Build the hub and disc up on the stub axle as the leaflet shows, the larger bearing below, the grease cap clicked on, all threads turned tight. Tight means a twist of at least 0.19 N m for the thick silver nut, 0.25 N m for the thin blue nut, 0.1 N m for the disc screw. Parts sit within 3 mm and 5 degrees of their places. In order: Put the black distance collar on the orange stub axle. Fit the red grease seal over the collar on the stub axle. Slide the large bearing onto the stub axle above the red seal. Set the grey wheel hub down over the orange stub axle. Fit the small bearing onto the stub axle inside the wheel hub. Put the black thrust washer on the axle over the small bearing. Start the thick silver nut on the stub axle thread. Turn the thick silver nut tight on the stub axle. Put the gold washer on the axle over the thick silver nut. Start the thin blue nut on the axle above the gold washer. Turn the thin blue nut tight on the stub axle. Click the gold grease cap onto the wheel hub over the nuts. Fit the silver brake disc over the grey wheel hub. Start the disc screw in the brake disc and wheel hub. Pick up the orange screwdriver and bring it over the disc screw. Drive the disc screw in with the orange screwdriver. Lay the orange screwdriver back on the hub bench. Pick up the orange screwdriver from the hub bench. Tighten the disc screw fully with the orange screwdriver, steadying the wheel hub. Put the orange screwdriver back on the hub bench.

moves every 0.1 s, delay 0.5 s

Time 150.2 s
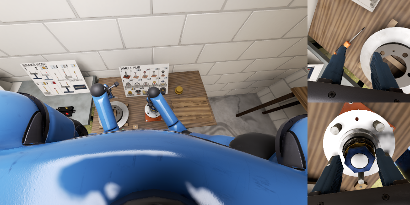C567 R497692324500600500586500450058e541646258 L418668342488591540541542419044e445648249

hold
R500500500500513500500
R500500500500537500500
R500500500500552500500
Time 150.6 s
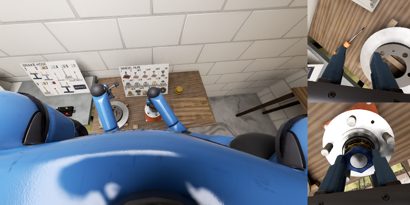C567 R497692324500600500597500477046e541646258 L418668342488591540541542419044e445648249

R500500500501556500500
R500500500501557500500
R500500501501557500500
R499500501501557500500
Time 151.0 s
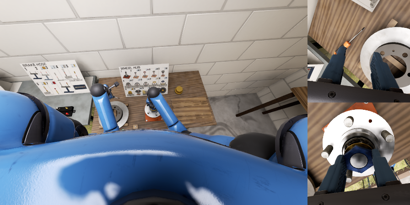C567 R497692324500600500588500452046e541646258 L418668342488591540541542419044e445648249

R499500501501557500500
R499500501501556500500
R499500502501556500500
R499499502501557500500
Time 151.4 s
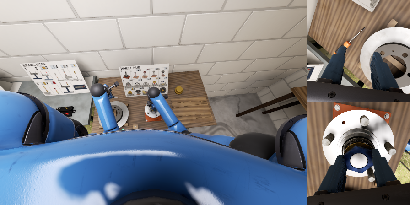C567 R498692323500600500521500402045e541646258 L418668342488591540541542419044e445648249

R500499502501557499500
R500499502500557499500
R500499502500558499500
R500499502500558499500
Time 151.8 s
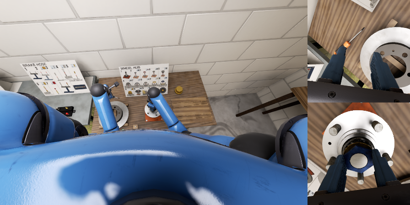C567 R497692323500600500439500421045e541647258 L418668342488591540541542419044e445648249

R500499502500557499500
R500499502500557499500
R501499502500557499500
R501499502500557499500
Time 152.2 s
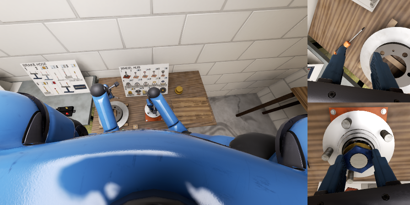C567 R498692323500600500400500497045e541647258 L418668342488591540541542419044e445648249

R501499502500557499500
R501499502500557500500
R501499502500557500500
R501499501500557500500
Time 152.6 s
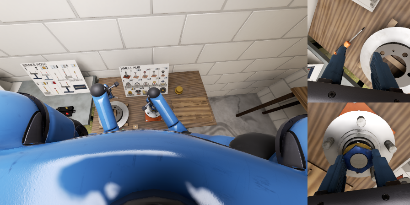C567 R497692323500600500433500574045e541647258 L418668342488591540541542419044e445648249

R501499501500557500500
R501499501500544500500
R501499501500521500500
hold
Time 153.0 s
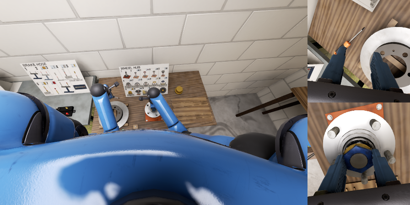C567 R497692324500600500503500600045e541647258 L418668342488591540541542419044e445648249

hold
R501499501500499500513
hold
hold
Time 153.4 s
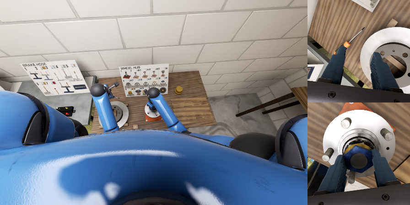C567 R497692324500600500569500573045e541646258 L418668342488591540541542419044e445648249

hold
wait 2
R500500499500496500500
R500500499500476500500
R500500499500454500500
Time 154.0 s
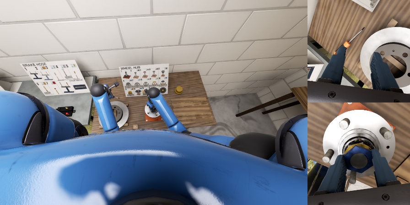C567 R497692324500600500569500572045e541646258 L418668342488591540541542419044e445648249

R500500500500445500500
R500500500500444500500
R500499500500443499500
R500499500500443499500
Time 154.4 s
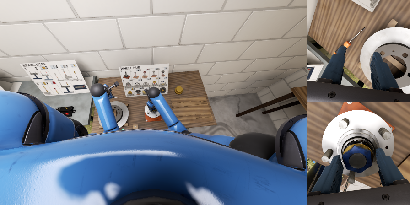C567 R497692324500600500563500577058e541646258 L418668342488591540541541419044e445648248

R500500500500444500500
R500500500499443500500
R500500500499443500500
R500500500500443500500
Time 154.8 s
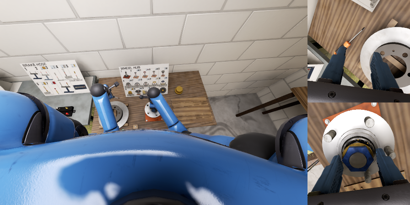C567 R497692324500600500496500600058e541647258 L418668342488591540541542419044e445648249

R500500500500443500500
R500499500500444500500
R500499500500444500500
R500500499500443500500
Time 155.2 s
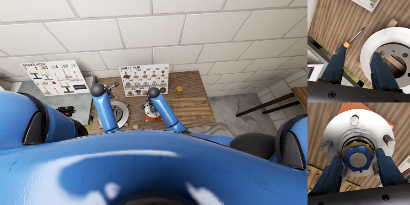C567 R497692324500600500421500561058e541646258 L418668342488591540541542419044e445648249

R500500499500443500500
R500500500500443500500
R500500500500443500500
R500500500500443500500
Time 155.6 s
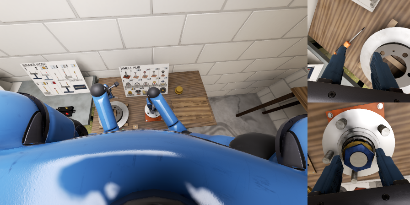C567 R497692324500600500402500479058e541646258 L418668342488591540541542419044e445648248

R500499500500443499500
R501499500500444499500
R500500500500443500500
R500500500500443500500
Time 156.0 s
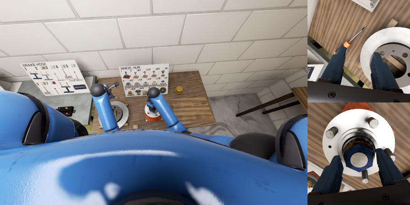C567 R497692324500600500453500412058e541646258 L418668342488591540541542419044e445648249

R500500500500443500500
R500500500500447500478
R500500500500468500500
R500499500500489500500
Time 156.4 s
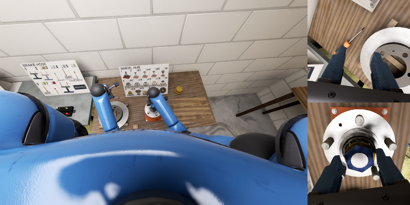C567 R498692324500600500547500412058e541646258 L418668342488591540541542419044e445648249

hold
hold
R500500500
R500500500500504500500
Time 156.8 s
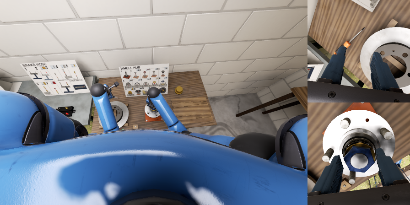C567 R497692324500600500595500467058e541646258 L418668342488591540541542419044e445648249

R500500500500525500500
R500500500500546500500
R500500500500555500500
R499500500500557500500
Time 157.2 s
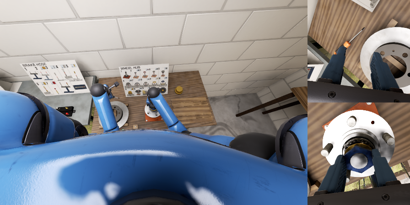C567 R497692324500600500597500477045e541646258 L418668342488591540541542419044e445648249

R499500500500557500500
R499500500500557500500
R499500501501556500500
R499500501501556500500
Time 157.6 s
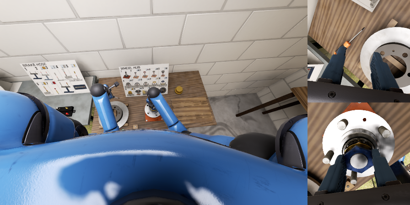C567 R498692324500600500583500444045e541646258 L418668342488591540541542419044e445648249

R499500501501557500500
R499500502501557500500
R499500502501557500500
R499500502501557500500
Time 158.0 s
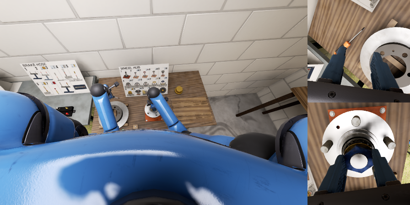C567 R498692324500600500510500400045e541646258 L418668342488591540541542419044e445648249

R499500503501557500500
R500500503501557500500
R500500503501557499500
R500499503500557499500
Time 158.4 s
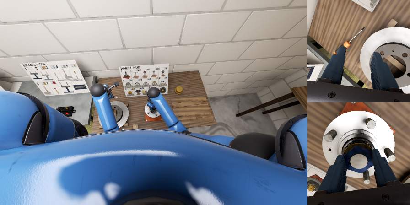C567 R498692323500600500423500436045e541647258 L418668342488591540541542419044e445648249

R501499503500557499500
R501499503500557499500
R501499503500557499500
R501499502500557499500
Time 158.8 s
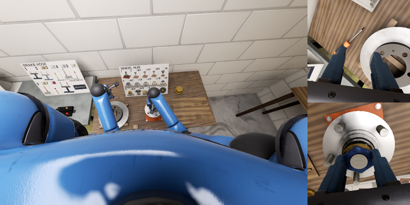C567 R497692323500600500400500507045e541647258 L418668342488591540541542419044e445648249

R502499502500557499500
R502499502500557499500
R502499501500557499500
R502499501500553499500
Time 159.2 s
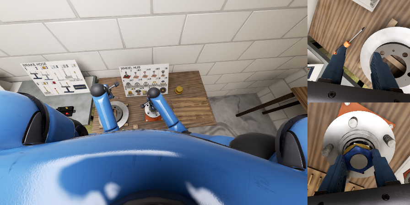C567 R497692323499600500450500587045e541647258 L418668342488591540541542419044e445648249

R502499501500533499500
hold
hold
hold
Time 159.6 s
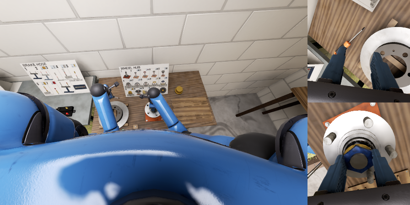C567 R497692324499600500535500594045e541647258 L418668342488591540541542419044e445648249

R502499500500500499513
hold
hold
R501499500
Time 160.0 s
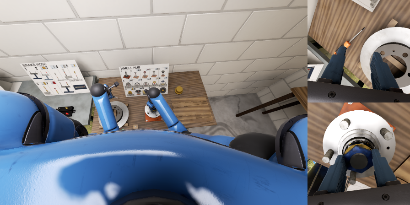C567 R497692324500600500568500573045e541647258 L418668342488591540541542419044e445648249

hold
hold
R500500500500487500500
R500500500499465500500
R500500500499451500500
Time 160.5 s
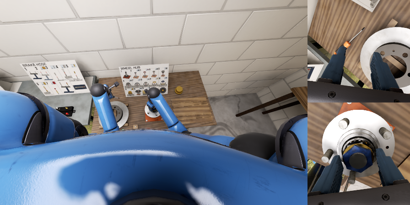C567 R497692324500600501569499573058e541646258 L418668342488591540541542419044e445648249

R500500500500446500500
R500500500500446500500
R500499500500446500500
R500499500500445500500
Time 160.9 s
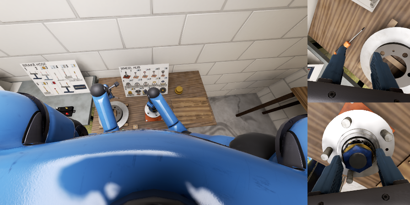C567 R498692324500600500556500583058e541646258 L418668342488591540541541419044e445648249

R500500499500445500500
R500500499500446500500
R500500500499446500500
R500500500499445500500
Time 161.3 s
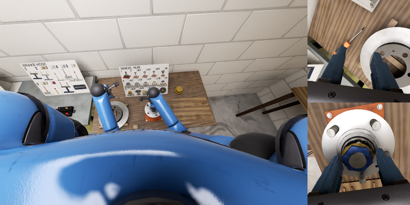C567 R497692324500600500478500598058e541646258 L418668342488591540541542419044e445648248

R500500500500445500500
R500499500500446500500
R500499500500446500500
R500500500500446500500
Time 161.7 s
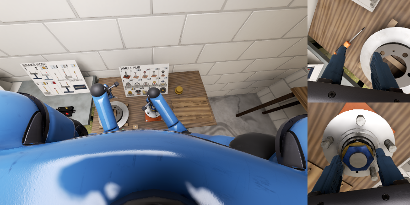C567 R497692324500600500408500540058e541646258 L418668342488591540541542419044e445648249

R501500500500445500500
R501500500500445500500
R500500500500446500500
R500500500500446500500
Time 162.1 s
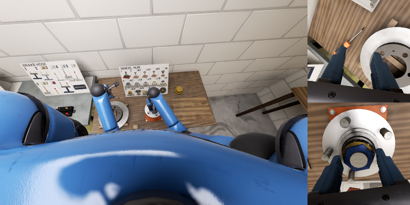C567 R497692324500600500409500458058e541646258 L418668342488591540541542419044e445648249

R500499500500446500500
R500499500500458500478
R500500500500480500500
hold
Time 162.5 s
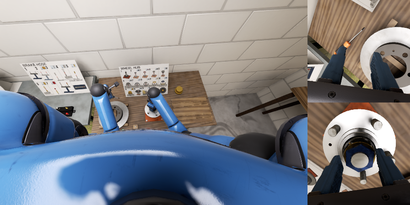C567 R498692324500600500470500404058e541646258 L418668342488591540541542419044e445648249

hold
hold
hold
R499499501501500500500
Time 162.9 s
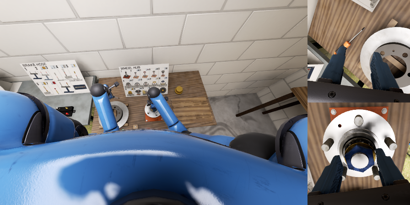C567 R498692324500600500528500404058e541646258 L418668342488591540541542419044e445648249

hold
R499499501501513500500
R499499501501536500500
R499499501501553500500
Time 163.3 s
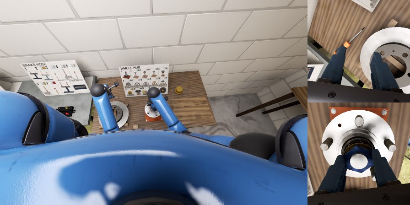C567 R498692324500600499529499404046e541646258 L418668342488591540541542419044e445648249

R499499501501558500500
R499499502501559500500
R499499502501558499500
R499499502501558499500
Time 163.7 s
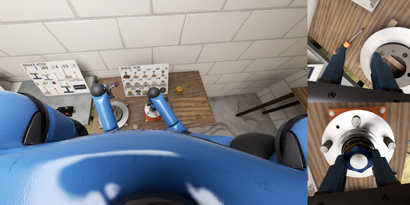C567 R498692323500600499514499401045e541646258 L418668342488591540541542419044e445648249

R500499502501559499500
R500499502501559499500
R500499502501558499500
R500499502500558499500
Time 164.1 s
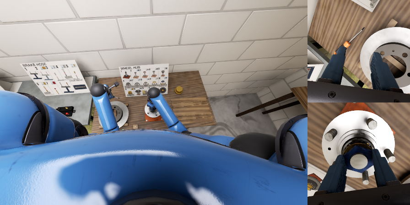C567 R497693323500600500426499433045e541647258 L418668342488591540541542419044e445648249

R500499502500559499500
R501499502500559499500
R501499502500559499500
R501499502500559499500
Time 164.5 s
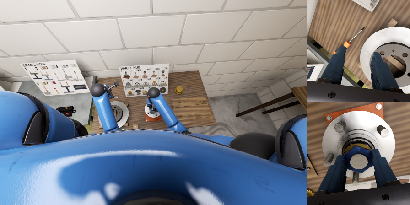C567 R497693323499600500400499504045e541647258 L418668342488591540541542419044e445648249

R501499502500559499500
R501499502500558499500
R501499501500558499500
R501499501500546499500
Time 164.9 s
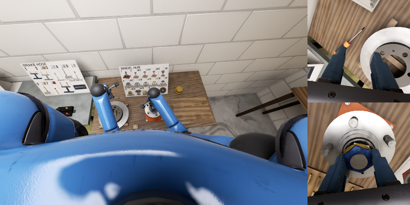C567 R497693323499600500440500580045e541647258 L418668342488591540541542419044e445648249

R501499501500523500500
hold
hold
R501499501500503500517
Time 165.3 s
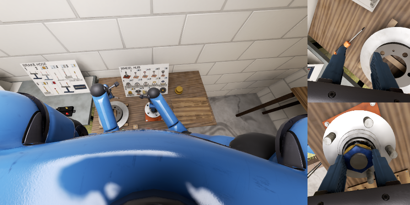C567 R497693324500600501534500594045e541647258 L418668342488591540541542419044e445648249

hold
hold
hold
hold
hold
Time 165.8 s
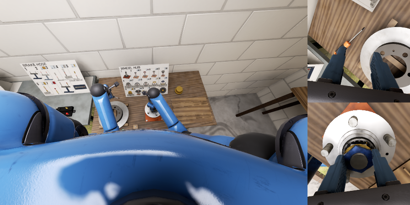C567 R497693324500600500550500587045e541647258 L418668342488591540541542419044e445648249

hold
hold
R504491502500502500500
R509483508501503500510
R521484521504507501500
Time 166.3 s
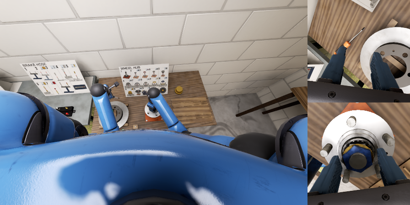C567 R497693324500600501551500586062e541647258 L418668342488591540541542419044e445648248

R534488533506510502518
R540491538507512503500
R541492540508513503505
R542496540508513504500
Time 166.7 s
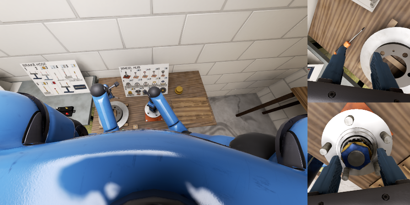C567 R499689326500600501554499584062e541646258 L418668342488591540541542419044e445648249

R542501540508513504500
R540508540509514504500
R540514539509514505500
R539521537508513505500
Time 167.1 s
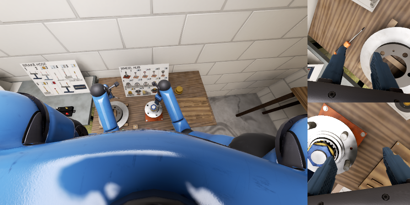C567 R513685339497599510566495575081e543646260 L418668342488591540541542419044e445648248

R537526536507512506500
R535529535507512506500
R534531534508512506500
R532531532508512506500
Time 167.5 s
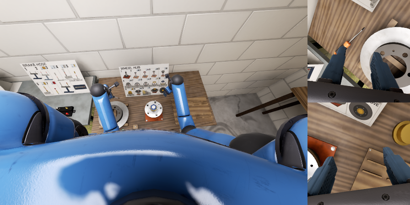C567 R532686357494597523581491558081e547645265 L418668342488591540541542419044e445648249

R530529530507511506500
R524523523505509505500
R516515515503506504500
R507507508502503502500
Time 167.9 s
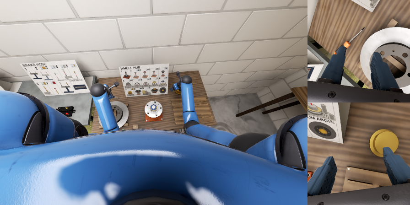C567 R549698372490593535591494541081e552644271 L418668342488591540541542419044e445648248

R502502502
hold
hold
hold
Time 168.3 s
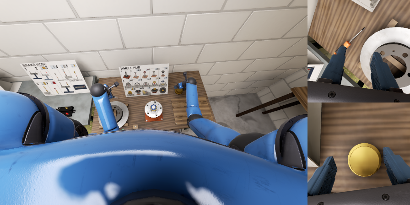C567 R561710384488589545597500526081e557639281 L418668342488591540541542419044e445648248

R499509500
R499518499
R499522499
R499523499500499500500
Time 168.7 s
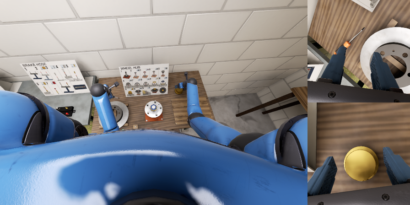C567 R562711385488588545597500525081e558639282 L418668342488591540541542419044e445648249

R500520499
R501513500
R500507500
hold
